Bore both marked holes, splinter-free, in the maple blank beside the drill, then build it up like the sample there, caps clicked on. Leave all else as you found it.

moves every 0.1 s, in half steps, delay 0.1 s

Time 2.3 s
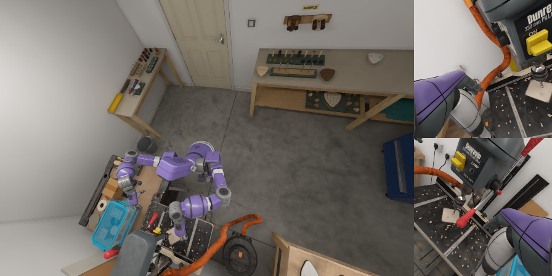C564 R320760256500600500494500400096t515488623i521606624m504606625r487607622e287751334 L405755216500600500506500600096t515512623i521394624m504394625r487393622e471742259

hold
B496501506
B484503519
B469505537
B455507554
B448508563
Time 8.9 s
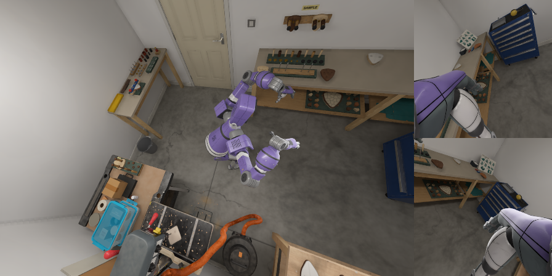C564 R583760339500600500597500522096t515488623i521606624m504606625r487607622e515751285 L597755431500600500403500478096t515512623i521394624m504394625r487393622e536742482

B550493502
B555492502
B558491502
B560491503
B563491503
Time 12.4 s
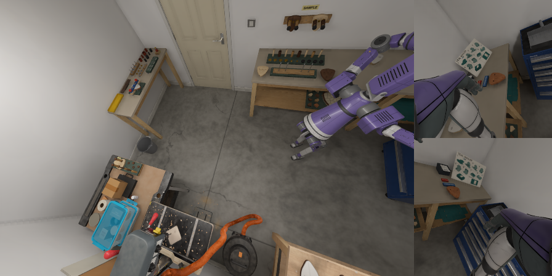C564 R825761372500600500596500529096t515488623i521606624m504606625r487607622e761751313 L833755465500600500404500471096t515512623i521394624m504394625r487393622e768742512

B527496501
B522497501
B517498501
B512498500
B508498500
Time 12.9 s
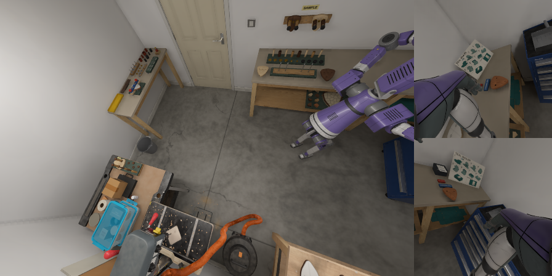C564 R837761374500600500596500529096t515488623i521606624m504606625r487607622e775751316 L845755467500600500404500471096t515512623i521394624m504394625r487393622e782742514

hold
hold
hold
hold
hold
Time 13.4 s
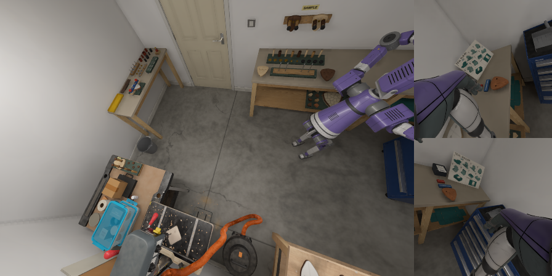C564 R838760374500600500596500529096t515488623i521606624m504606625r487607622e776751316 L845755467500600500404500471096t515512623i521394624m504394625r487393622e782742514

hold
B503502501
B512508505
B525517509
B534523513
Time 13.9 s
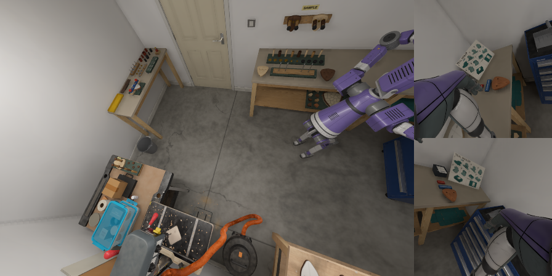C564 R841760379501600501595499531096t515488623i521606624m504606625r487607622e781751321 L847755472500600501405501469096t515512623i521394624m504394625r487393622e785742519

B536524513
B529519511
B515510505
hold
hold
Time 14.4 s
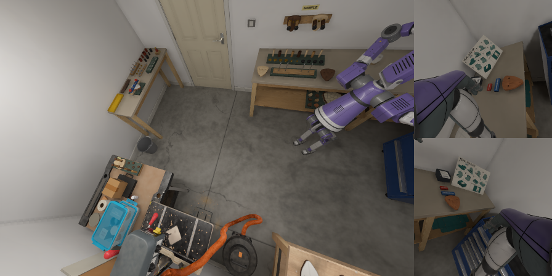C564 R853761395500600500594500533096t515488623i521606624m504606625r487607622e793751334 L856755488500600500406500466096t515512623i521394624m504394625r487393622e791742532

hold
hold
hold
hold
hold
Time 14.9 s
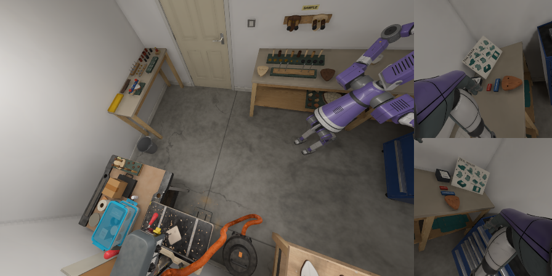C564 R852761394500600500594500533096t515488623i521606624m504606625r487607622e793751333 L856755487500600500406500467096t515512623i521394624m504394625r487393622e791742532

hold
hold
hold
Lt511493502i500495498m500498500
Lt543468499i502485493m500490498r499495498
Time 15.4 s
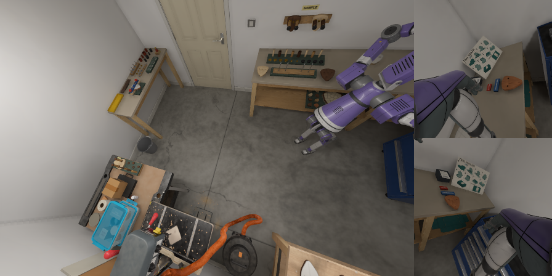C564 R852760394500600500594500533096t515488623i521606624m504606625r487607622e793751333 L856755487500600500406500467096t517511624i521393624m504393625r487393622e791742532

Lt559437483i504470481m500476494r498486495
Lt545415463i505471479m500462483r496472485
Lt501413453i504476478m500465480r496470480
Lt484444466i502489488m500483488
Lt483475486i501495495m501492492r499493494
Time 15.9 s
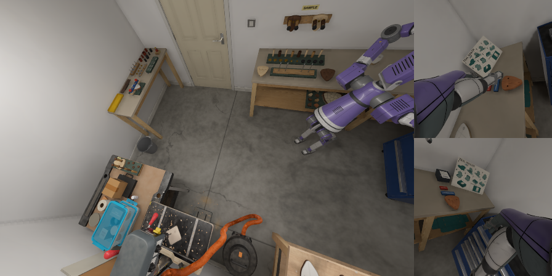C564 R852760394500600500594500533096t515488623i521606624m504606625r487607622e793751333 L856755487500600500406500467041t574412583i526360602m504351607r483362605e791742532

Lt490493498i500503502m501499498
Lt497499500i498524513m500513508r501508507
Lt502502502i497547512m500541516r502528513
Lt505505503i497549503m500553507r503549509
Lt504504502i499535493m500548497r503551497
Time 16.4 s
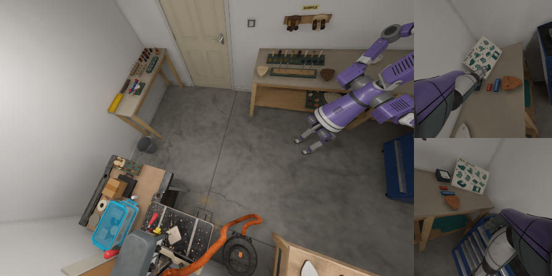C564 R852760394500600500594500533096t515488623i521606624m504606625r487607622e793751333 L856755487500600500406500467000t562401578i523403613m504388619r485388615e791742532

Lt502503502i500516493m500526494r502532493
Li500506496m500511497
Lm500505498r500504498
R500502500
R506520509513506514500 L503512514502498498500
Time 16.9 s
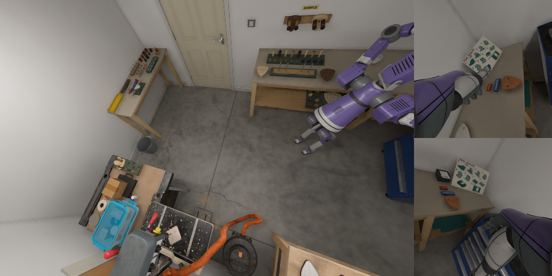C564 R852760394500600500594500533096t515488623i521606624m504606625r487607622e793751333 L856755487500600500406500467000t564404580i523419605m505415612r487421607e791742532

R512546518529514531500 L505528534503494497500
R516568527542520544500 L508542547503492497500
R517580533550524553500 L509548553503490495500
R513582534549526557500 L510550557505490495500
R512578534548526561500 L511552559505490495500
